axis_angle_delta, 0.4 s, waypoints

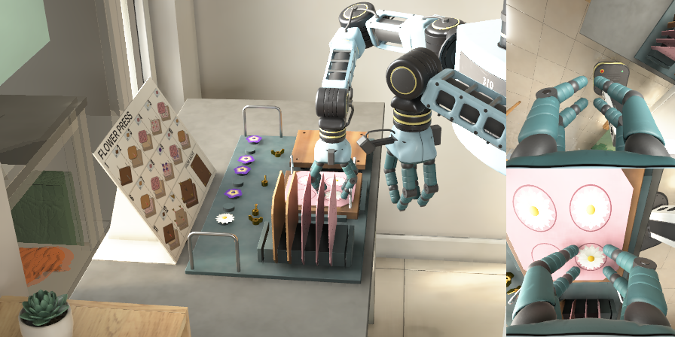R 340 -246 53, 0 0 -100, -90 43 0, 33, tips 18 -24 131, 19 25 131, -19 27 131, -19 -24 131. L 392 260 316, 0 0 -100, 0 -100 0, 8, tips 19 12 131, 19 -12 131, -19 -12 131, -19 12 131. Base. Camera 931 1372 1028, -21 -86 -47, -96 27 -5

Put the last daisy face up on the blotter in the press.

right position: 0.2 0.0 2.3; gripper: 3.7; thumb: 0.0 -0.4 0.0; index: 0.0 0.3 0.0; middle: 0.0 0.1 0.0; ring: 0.0 -0.3 0.0
left position: 0.0 0.0 0.0; thumb: 0.0 0.0 0.0; index: 0.0 0.0 0.0; middle: 0.0 0.0 0.1; ring: 0.0 0.0 0.0
base: 0.0 0.0 0.0
